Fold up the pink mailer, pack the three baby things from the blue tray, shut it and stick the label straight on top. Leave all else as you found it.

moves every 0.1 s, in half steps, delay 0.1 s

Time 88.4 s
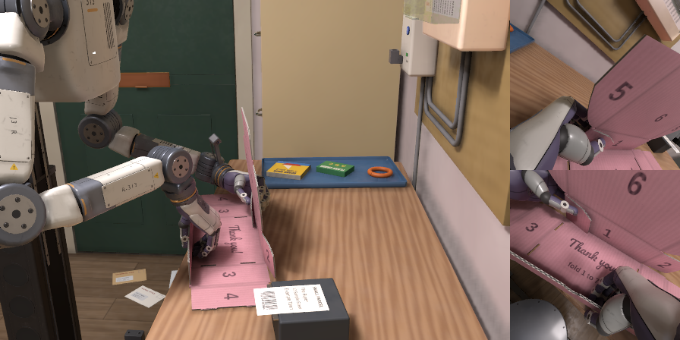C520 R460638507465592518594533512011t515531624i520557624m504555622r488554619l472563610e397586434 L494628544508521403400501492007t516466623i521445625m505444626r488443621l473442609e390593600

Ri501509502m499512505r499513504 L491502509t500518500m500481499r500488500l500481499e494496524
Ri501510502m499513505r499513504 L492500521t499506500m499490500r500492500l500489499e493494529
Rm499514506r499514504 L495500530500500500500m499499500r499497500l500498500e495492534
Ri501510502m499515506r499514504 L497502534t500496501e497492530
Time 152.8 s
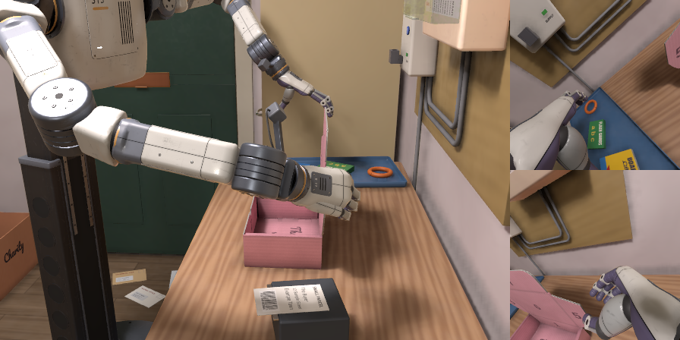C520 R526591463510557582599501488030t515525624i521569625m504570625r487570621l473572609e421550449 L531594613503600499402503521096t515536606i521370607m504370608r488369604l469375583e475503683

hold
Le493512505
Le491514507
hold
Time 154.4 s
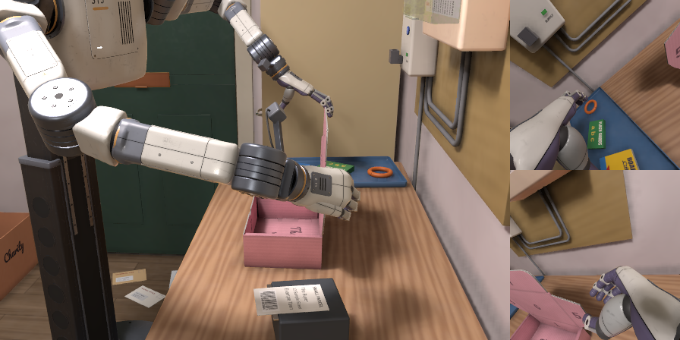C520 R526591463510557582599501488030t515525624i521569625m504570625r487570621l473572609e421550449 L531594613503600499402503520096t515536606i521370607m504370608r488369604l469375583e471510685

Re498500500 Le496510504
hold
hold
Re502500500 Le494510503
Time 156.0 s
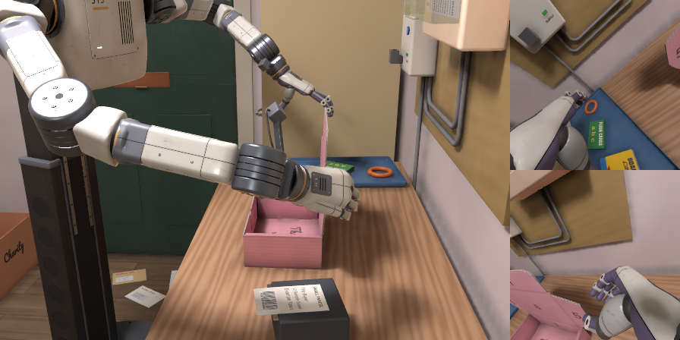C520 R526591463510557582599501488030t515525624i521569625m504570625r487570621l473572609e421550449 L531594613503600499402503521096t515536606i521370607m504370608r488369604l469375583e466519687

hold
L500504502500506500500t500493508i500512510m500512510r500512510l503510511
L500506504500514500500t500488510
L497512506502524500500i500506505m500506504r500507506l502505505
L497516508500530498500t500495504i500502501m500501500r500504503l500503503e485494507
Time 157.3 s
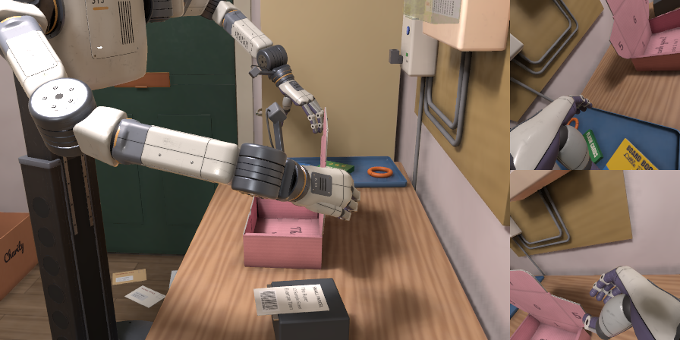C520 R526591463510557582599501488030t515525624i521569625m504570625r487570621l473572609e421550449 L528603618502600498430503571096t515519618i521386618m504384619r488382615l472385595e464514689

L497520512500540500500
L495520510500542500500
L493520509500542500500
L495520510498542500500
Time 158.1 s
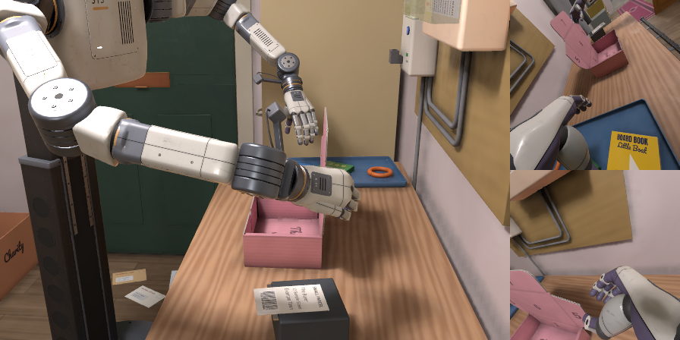C520 R526591463510557582599501488030t515525624i521569625m504570625r487570621l473572609e421550449 L526611622500600497481503598096t515523617i521383617m504383619r488382615l472385595e473514685

L495522512500540500500
L495522512500542500500
L495522512500542500500e528512477
L495524512500540500500
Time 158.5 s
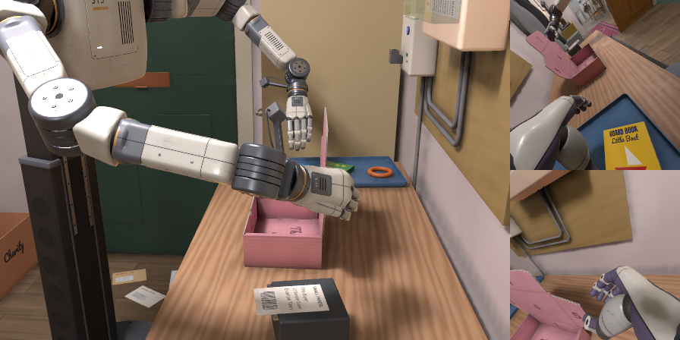C520 R526591463510557582599501488030t515525624i521569625m504570625r487570621l473572609e421550449 L525616624499600496510504599096t515523617i521383617m504383619r488382615l472385595e480515680

L492532517502534500500
L490538521500528498500
L488542525500518500500
L490538523500510500500e509518489
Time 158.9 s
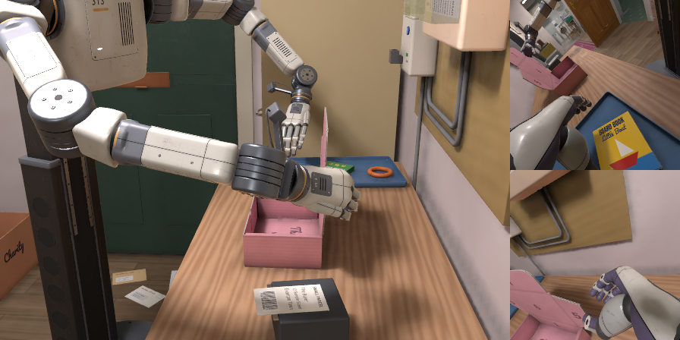C520 R526591463510557582599501488030t515525624i521569625m504570625r487570621l473572609e421551449 L524622628499600497534503594096t515523617i521383617m504383619r488382615l472385595e485518676

L493526515e502518496
hold
L500504502
hold
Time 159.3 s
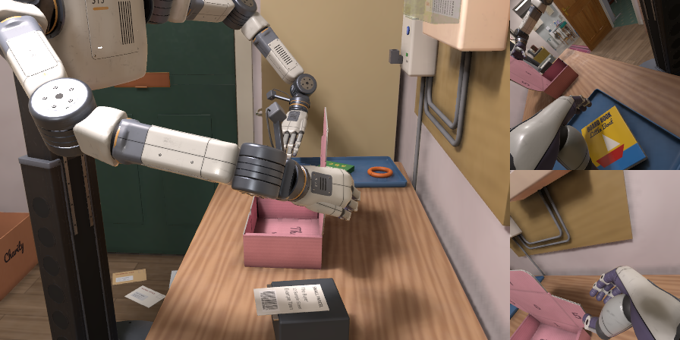C520 R526591463510557582599501488030t515525624i521569625m504570625r487570621l473572609e421550449 L522628631499600497538503592096t515523617i521383617m504383619r488382615l472385595e486521675

L500500500
hold
hold
L502512498
L505528494500498500500t500499501i500501500r500501500l500501500
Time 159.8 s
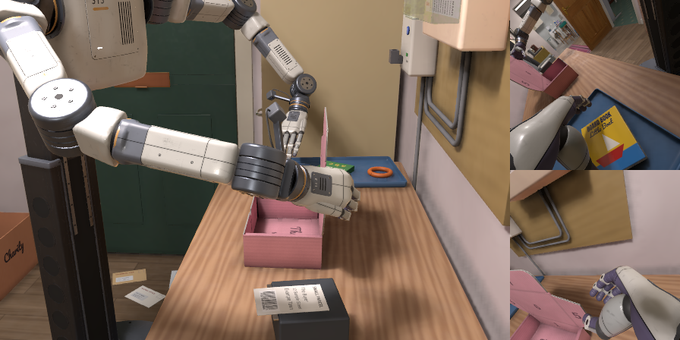C520 R526591463510557582599501488030t515525624i521569625m504570625r487570621l473572609e421550449 L522628631499600497538503592096t515523617i521383617m504383619r488382615l472385595e486521675

L507542493m500501501
L505548492t500496503i500506504m500506504r500506504l500505504
L503542494t500488506i500510506m500512506r500511506l500510508e510532483
L500530498i500511506m500513505r500511505l500511508
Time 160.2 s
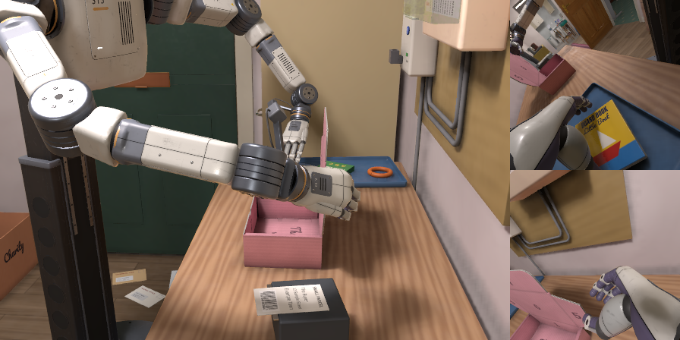C520 R526591463510557582599501488030t515525624i521569625m504570625r487570621l473572609e421550449 L523636630499600497538503593096t515521619i521387620m504386622r488386617l472389597e490525671

L500514502t500489504i500511504m500511502r500511503l500506504
Lt500496501i500501500m500498499r500498499
Lt500487503i500503501m500499500r500501501
Lt501479504i500507502m500502500
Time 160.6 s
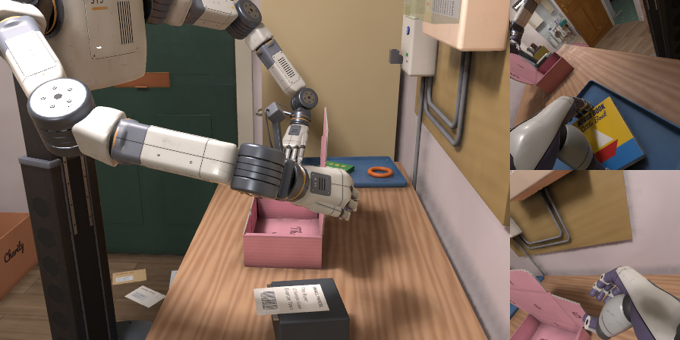C520 R526591462510557582599501488030t515525624i521569625m504570625r487570621l473572609e421550449 L523638630499600497538503593096t515516621i521392623m504392624r488392620l472397603e490528669

Lt501480504i500510503m500505501r500500501
Lt500483503i500512503m500507501r500503501
Lt500484503r500505501
L498504498
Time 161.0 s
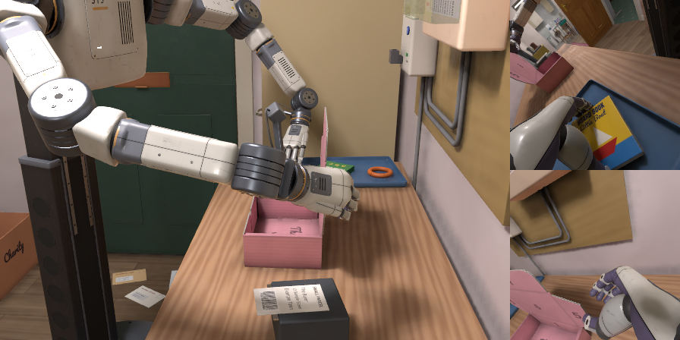C520 R526591463510557582599501488030t515525624i521569625m504570625r487570621l473572609e421550449 L524638630499600497538503593096t515512622i521391622m504391624r488391620l472397603e490528670

Lr500504501
hold
Lr500502501
L498498498
L498488498
L498470496t499484503r500504501
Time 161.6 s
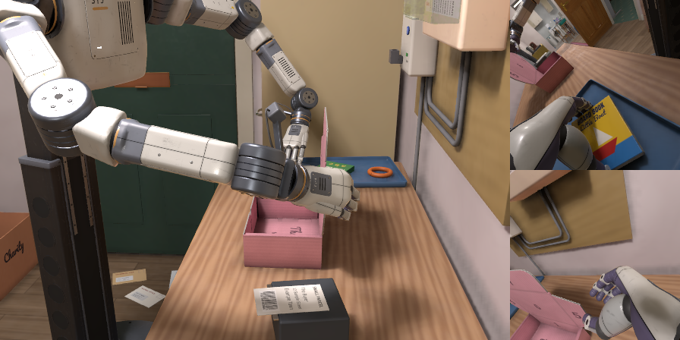C520 R526591463510557582599501488030t515525624i521569625m504570625r487570621l473572609e421550449 L524638630500600498538502593096t515513622i521391622m504391624r488391620l472397603e490528670

L501444490500498500500
L500426474500496500500
L499418452500494500500
L499424432500494500500
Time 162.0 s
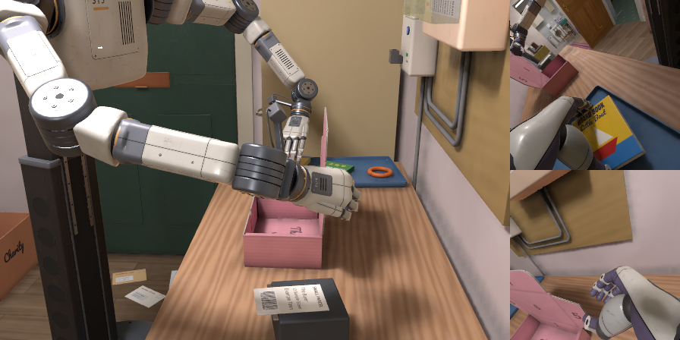C520 R526591463510557582599501488030t515525624i521569625m504570625r487570621l473572609e421550449 L524629628499600498537503593096t516512623i521391622m504391624r488391620l472397603e487523674

L498438411500492500500
L496454397500492502500t498485502i500513504
L495464387498492502500
L493472383498492500500e535502467
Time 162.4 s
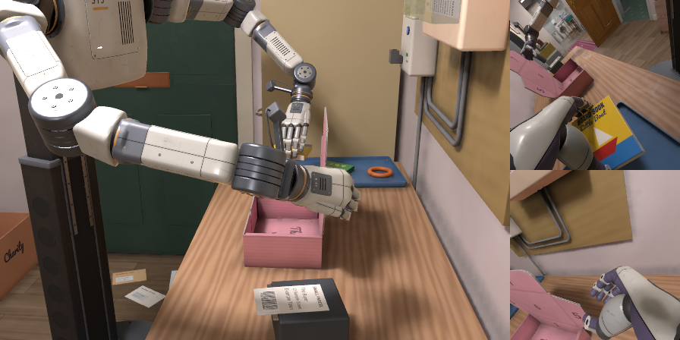C520 R526591463510557582599501488030t515525624i521569625m504570625r487570621l473572609e421550449 L523616611499600498532502595096t516512623i521391622m504391624r488391620l472397603e486519675

L491480383498492500500e544502456
L487488382500492500500t497487502m501508501r501504501
L485494382500492500500
L483498380500492500500
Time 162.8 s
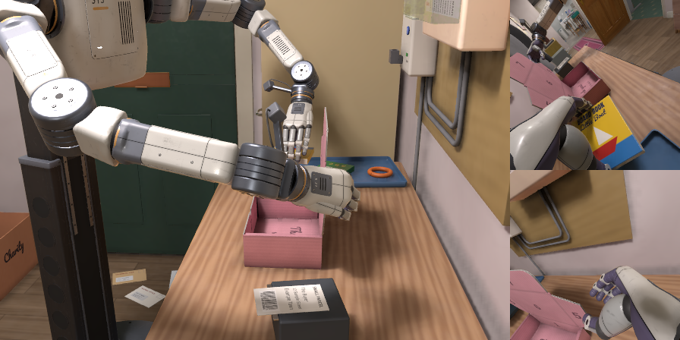C520 R526591463510557582599501488030t515525624i521569625m504570625r487570621l473572609e421550449 L522612587499600497526503596096t516511623i521390622m504390623r488390620l472397603e494520667

L485498382498492500500e551502427
L483498380498492500500
L483498382500494500500
L481500382500492500500
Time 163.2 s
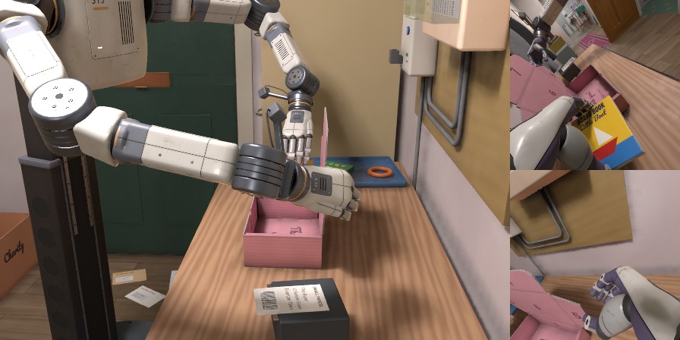C520 R526591463509557582599501488030t515525624i521569625m504570625r487570621l473572609e421550449 L519612562499600497521503598096t515512623i521390622m504391623r488390620l472397603e505521652

L481500382498492500500e540490393
L483504386498492500500e535486387
L484512392500494500500
L488528410500494500500
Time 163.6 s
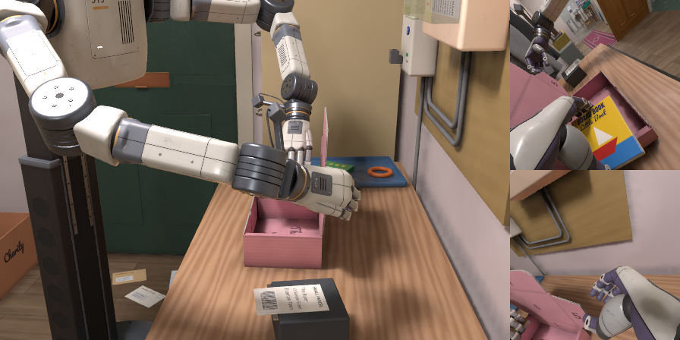C520 R526591463509557582599501488030t515525624i521569625m504570625r487570621l473572609e421550449 L516613538499600497516503599096t515512623i521390622m504391623r488390620l472397603e514520630

L494546433
L498564460
L500576480
L501578494
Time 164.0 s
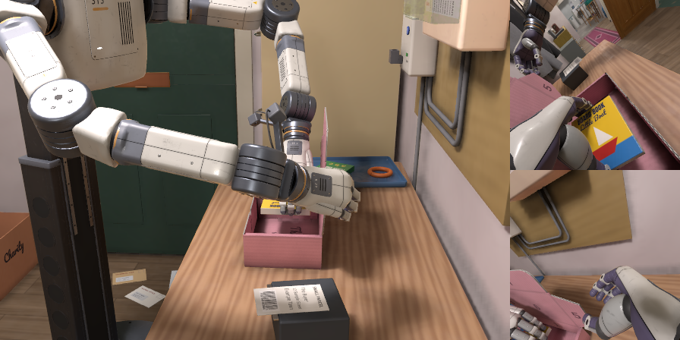C520 R526591462510557582599501488030t515525624i521569625m504570625r487570621l473572609e421550449 L514620524499600497514503599096t515512623i521390622m504391623r488390620l472397603e515526614

L500572500e485556485
L500556500t497488502i499515504e487542487
L502536500e491528493
L500520500e494518499
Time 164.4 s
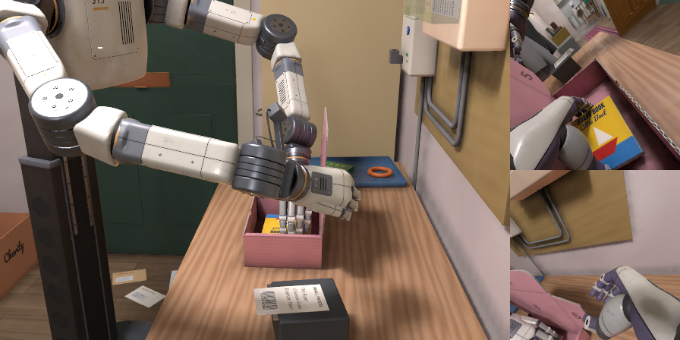C520 R526591463510557582599501488030t515525624i521569625m504570625r487570621l473572609e421550449 L514635523499600497513503599096t515512623i521390622m504391623r488390620l472397603e512538610

Le498508500
hold
hold
Lt499487503i499513504r500503501
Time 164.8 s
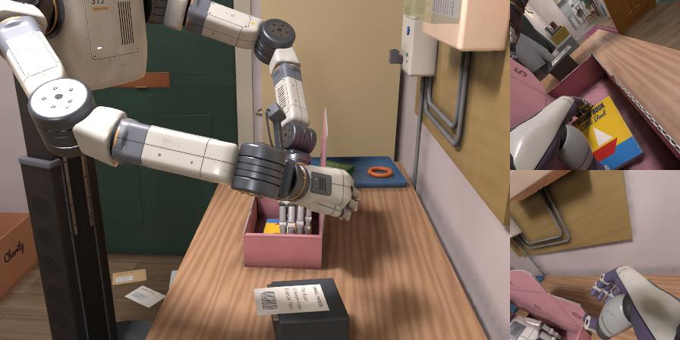C520 R526591463510557582599501488030t515525624i521569625m504570625r487570621l473572609e421550449 L514639522499600497513503599096t514513622i521391622m504391624r488391620l472397603e512540610

hold
L500502502
Lt500489502i500509502m500505501r500502501
Lt500496501i500503501m500501500r500501500
Lt500501500i500499499m500498499r500499499l500499500
L500502500t500504499i500497498m500497498r500497498l500497498
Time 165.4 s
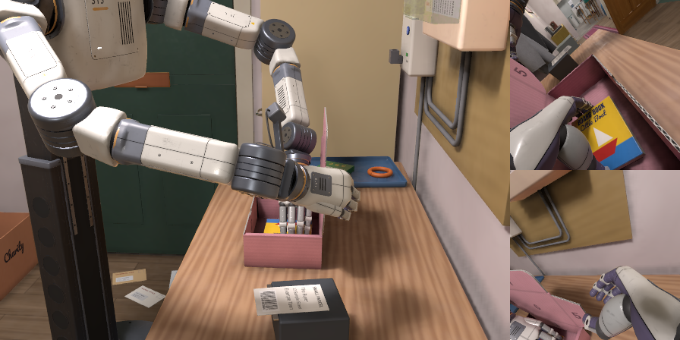C520 R526591463510557582599501488030t515525624i521569625m504570625r487570621l473572609e421550449 L514639523499600497513503599096t515514622i521391622m504391624r488391620l472397603e512540610

Lt500504499i500495497m500495497r500495497l500496497
Lt500507497i500494497m500494497r500494497l500495496
Lt501505497i500498499m500498500r500499500
Lt501500499i500503502m500503502r500502502
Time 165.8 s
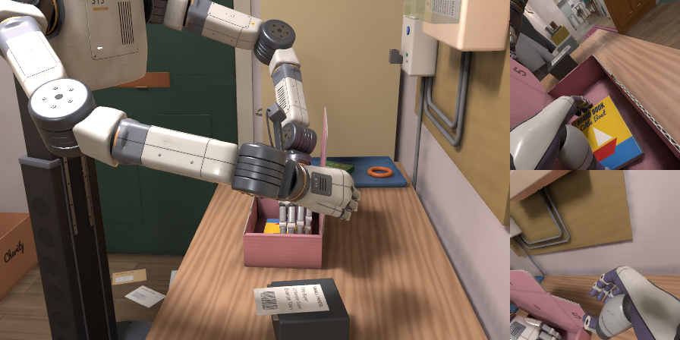C520 R526591463510557582599501488030t515525624i521569625m504570625r487570621l473572609e421550449 L514639523499600497514503599096t514520620i521386619m504386621r488386617l472393600e512540610

L500498500t500496501l500499500
L500486500i500503502m500502501
L500468500r499500500
L500440500t500499500
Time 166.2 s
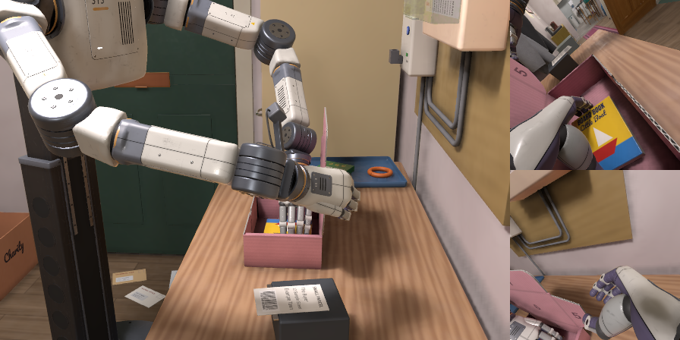C520 R526591463510557582599501488030t515525624i521569625m504570625r487570621l473572609e421550449 L514638523499600497513503599096t515519620i521388621m504389622r488388619l472390599e512540611

L500422504500498500500t500501499i500498499m500498499r500498499l500498499
L500414516500494500500
L501420536502490500500r500499499e512420539
L500436562502482500500e501450576
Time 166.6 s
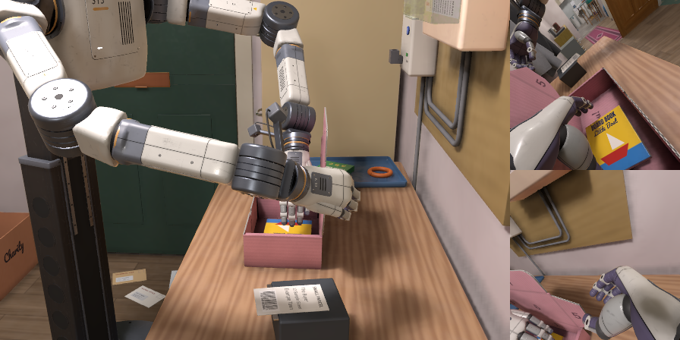C520 R526591463510557582599501488030t515525624i521569625m504570625r487570621l473572609e421550449 L514626523500600496512504599096t515518619i521388621m504387622r487387618l472390598e515526613

L500452586500476500500e482494621
L500470604500470500500
L501484617500468500500
L501492619500466500500
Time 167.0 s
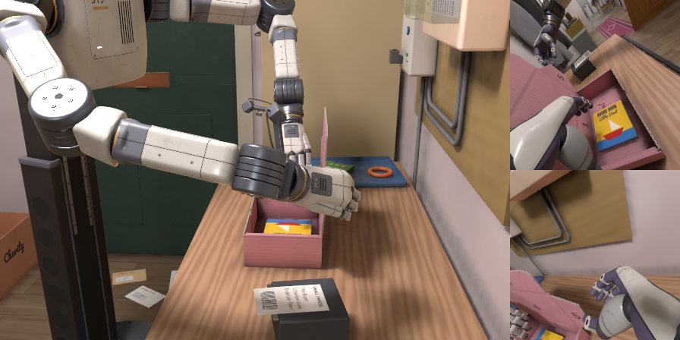C520 R526591463510557582599501488030t515525624i521569625m504570625r487570621l473572609e421550449 L514613540501600497496503600096t515519619i521387620m504386621r487386618l472390598e512522634

L501496619500466500500
L503500617500466500500
L507502619500468502500
L519502612500468502500
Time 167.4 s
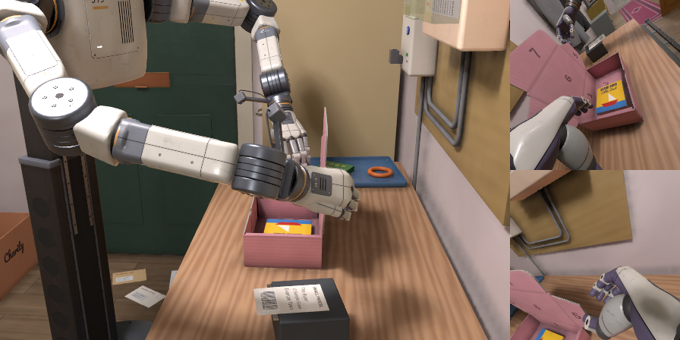C520 R526591463510557582599501488030t515525624i521569625m504570625r487570621l473572609e421550449 L514612564501600497472503596096t515519619i521387620m504386621r487386618l472390598e499523660

L534502606500468500500
L555506596502470500500
L572506587502470500500
L582510586500470500500
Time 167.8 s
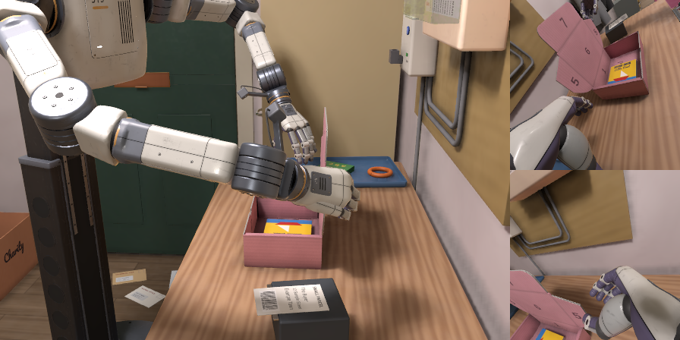C520 R526591463510557582599501488030t515525624i521569625m504570625r487570621l473572609e421550449 L521612586502600497452504588096t515519619i521387620m504386621r487386618l472390598e487520674

L584512586500470500500
L582516588500468500500
L580518590500468500500
L574522589500468500500
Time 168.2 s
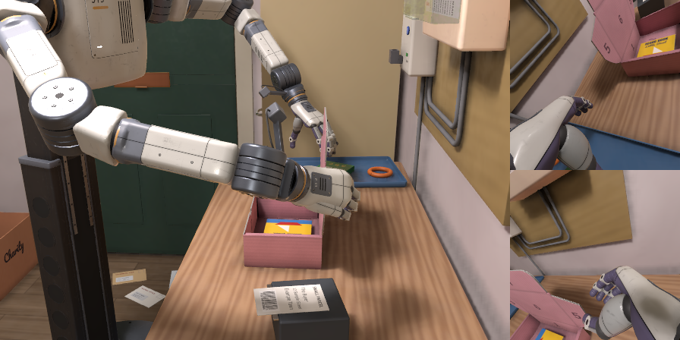C520 R526591463510557582599501488030t515525624i521569625m504570625r487570621l473572609e421550449 L535614601502600497436503577096t515519619i521387620m504386621r487386618l472390598e483518677

L572524585502470500500
L561526572502478500500
Re500500498 L549528557500488498500e520500484
L540526546500492498500e520502482
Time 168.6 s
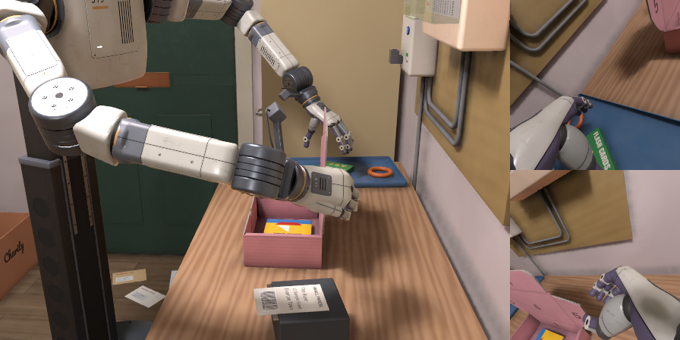C520 R526591463510557582599501488030t515525624i521569625m504570625r487570621l473572609e421550449 L549619619502600498421503562096t515519619i521387620m504386621r487386618l472390598e484519677

L534526539e516510483
L527526533
L518520524
L509512513
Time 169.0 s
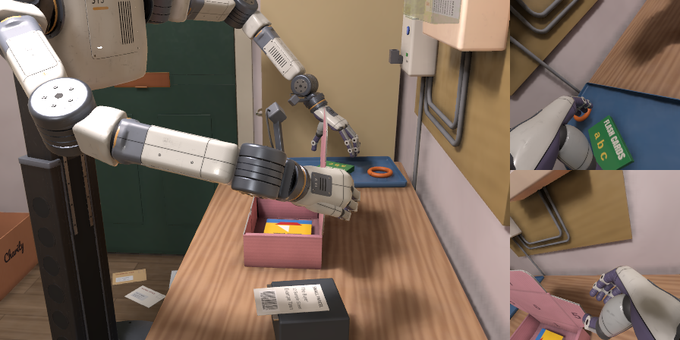C520 R526591462510557582599501488030t515525624i521569625m504570625r487570621l473572609e421550449 L558625629503600498418503558096t515519619i521387620m504386621r487386618l472390598e487521674

hold
hold
hold
L500514500
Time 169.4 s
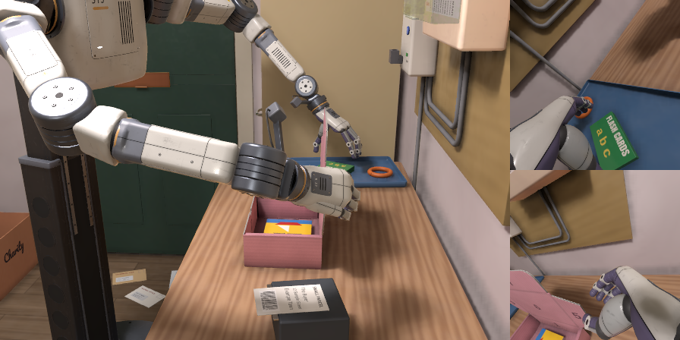C520 R526591463510557582599501488030t515525624i521569625m504570625r487570621l473572609e421550449 L559626630503600498418503558096t515519619i521387620m504386621r487386618l472390598e487523674

L502528500t500496503i500507504m500506504r500506503l500508505
L502544498t500489505m500512504r500511504
L502548496t500488505i500511504m500513503r500512503l500510506
L500542498t500488502i500513502m500512500r500510501
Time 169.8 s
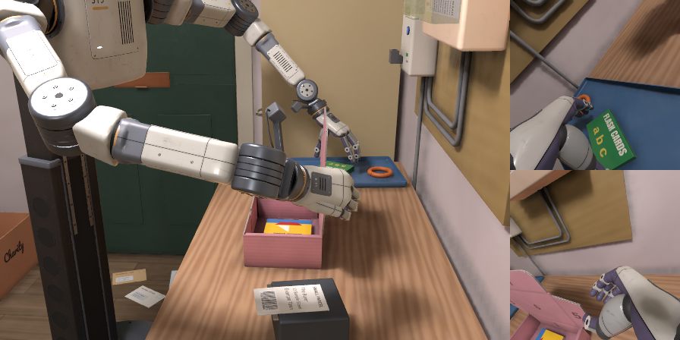C520 R526591463510557582599501488030t515525624i521569625m504570625r487570621l473572609e421550449 L559630630503600498418503558096t515517621i521390622m504390624r487390620l472396602e488527672

L500528500t500492501i500505501m500505500
L498516502t500501500i500498499m500500501r500503500
Lt500494502i500500501m500501501
Lt501488503i499505502m500503500
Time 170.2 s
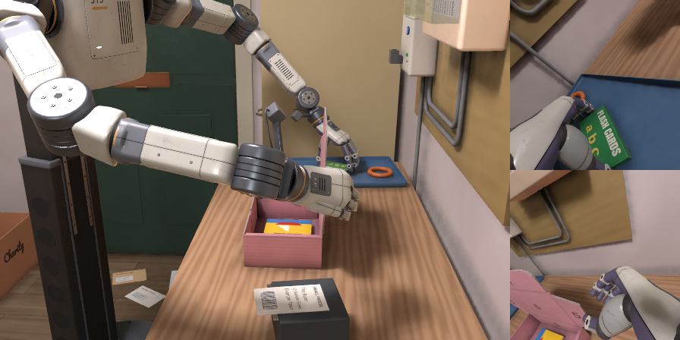C520 R526591462510557582599501488030t515525624i521569625m504570625r487570621l473572609e421550449 L559637630503600498418504558096t515510623i521398625m504399625r487400621l472403606e487532671

Lt501486503i499507502m500504500
Lt500484503i499510502m500507500r500504501l500502501
Li500510502
hold
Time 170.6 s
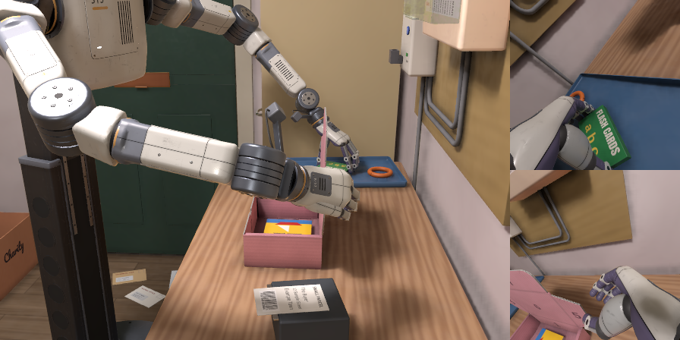C520 R526591463510557582599501488030t515525624i521569625m504570625r487570621l473572609e421550449 L559637630503600498419503558095t515509624i521399625m504400625r487400621l472404607e487532671

hold
L498494502
L498480500
L492458495500502500500
L479440486500508500500
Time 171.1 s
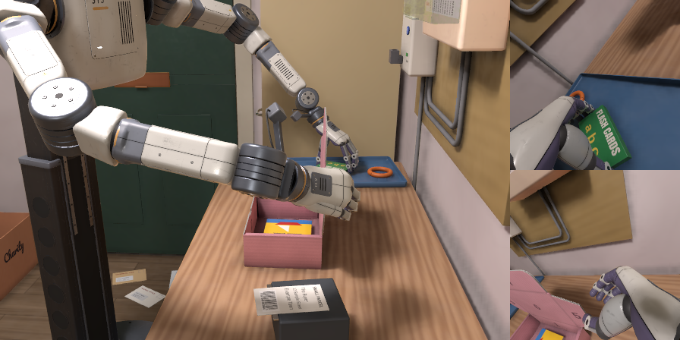C520 R526591463510557582599501488030t515525624i521569625m504570625r487570621l473572609e421550449 L559636630503600499418503558094t515509624i521399626m504400625r487400621l472405607e488531671

L460430476500516500500
L444430460500522500500
L433440443500526500500
L426452429500528500500t498484503
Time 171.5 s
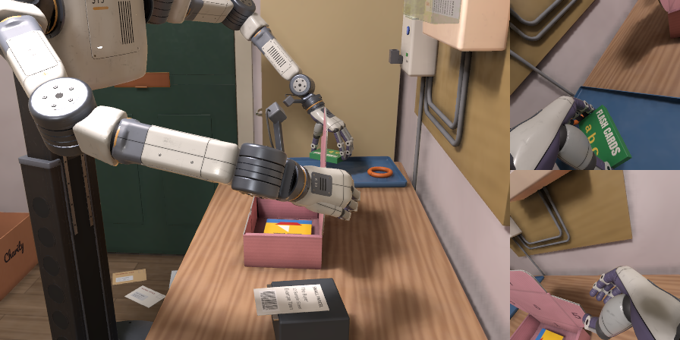C520 R526591463510557582599501488030t515525624i521569625m504570625r487570621l473572609e421550449 L554625627503600498423503564094t515509624i521399626m504400625r487400621l472405607e484520676

L424464416500530502500
L422472410500530502500
L422478408500530500500
L424480408500530500500
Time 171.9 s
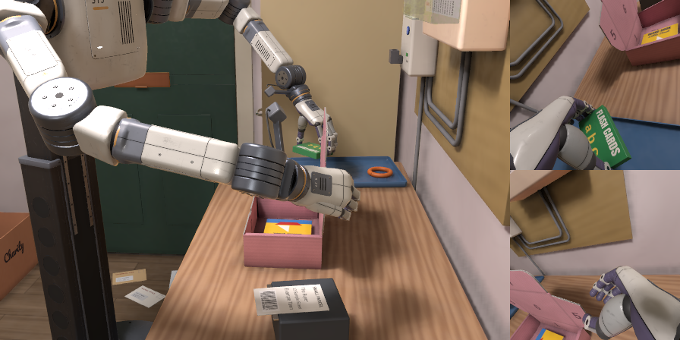C520 R526591463510557582599501488030t515525624i521569625m504570625r487570621l473572609e421550449 L537615609502600498439503579095t515510624i521399626m504400625r487400621l472405607e481517679

L427484407498530500500e526504480
L431490403498528502500
L439494398500528500500
L450500395500528500500
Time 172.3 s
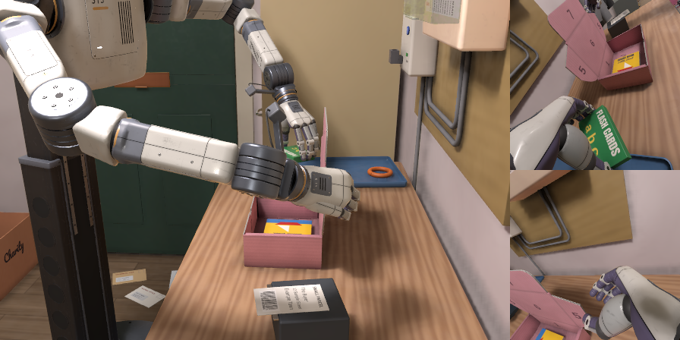C520 R526591463510557582599501488030t515525624i521569625m504570625r487570621l473572609e421550449 L524612593502600497455503589095t515510624i521399626m504400625r487400621l472405607e486518675

L464500388500530500500
L481500386500530502500
L491498383500528500500e569512404
L495498381500528500500e566506394
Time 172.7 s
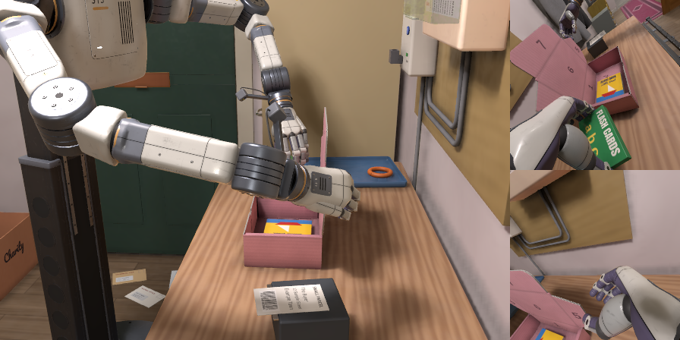C520 R526591463510557582599501488030t515525624i521569625m504570625r487570621l473572609e421550449 L515612571501600497474503596095t515510624i521399626m504400625r487400621l472405607e498523662

L496498379500530500500
L493502381500530500500
L493506385498528500500
L492514393498524500500
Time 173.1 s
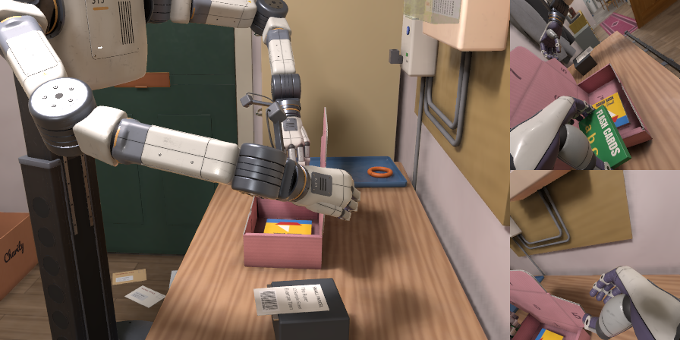C520 R526591463510557582599501488030t515525624i521569625m504570625r487570621l473572609e421550449 L514612543500600498497502600095t515510624i521399626m504400625r487400621l472405607e510524640

L494530413498518500500
L496550435500514500500
L500566462e497540443
L500570482
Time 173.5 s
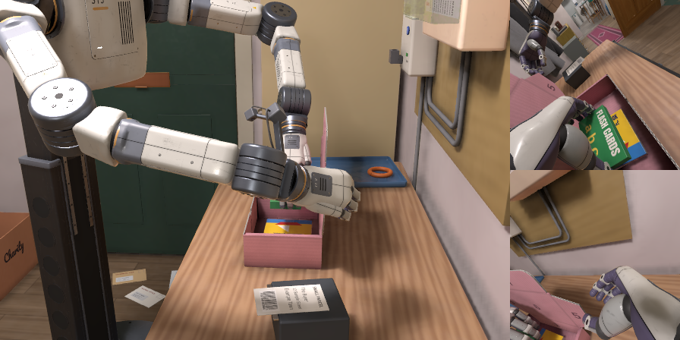C520 R526591463510557582599501488030t515525624i521569625m504570625r487570621l473572609e421550449 L513617526499600497510503599095t515510624i521399626m504400625r487400621l472405607e514530621

L500564496
L500552500
L502532502
L502516502
